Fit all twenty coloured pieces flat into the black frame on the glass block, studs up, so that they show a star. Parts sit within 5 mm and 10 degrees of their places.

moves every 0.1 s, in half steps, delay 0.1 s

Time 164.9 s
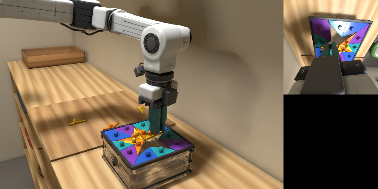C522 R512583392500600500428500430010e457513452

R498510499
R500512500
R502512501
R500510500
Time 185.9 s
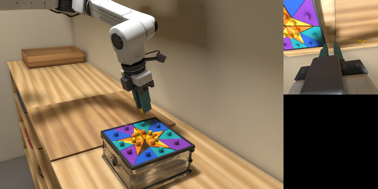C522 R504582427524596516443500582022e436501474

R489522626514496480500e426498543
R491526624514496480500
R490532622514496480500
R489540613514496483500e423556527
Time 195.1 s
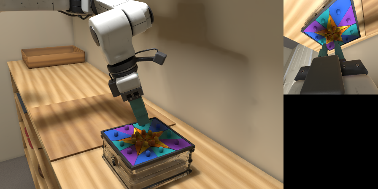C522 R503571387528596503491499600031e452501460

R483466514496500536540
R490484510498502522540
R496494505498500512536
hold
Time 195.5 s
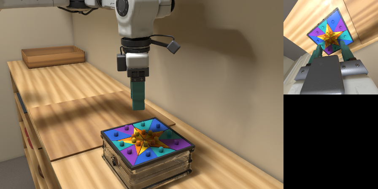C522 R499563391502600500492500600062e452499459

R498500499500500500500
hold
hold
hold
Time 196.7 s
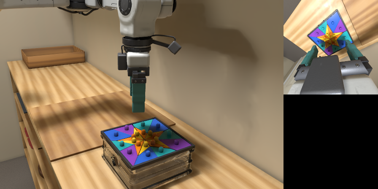C522 R499563391500600500492500600094e452499459

done
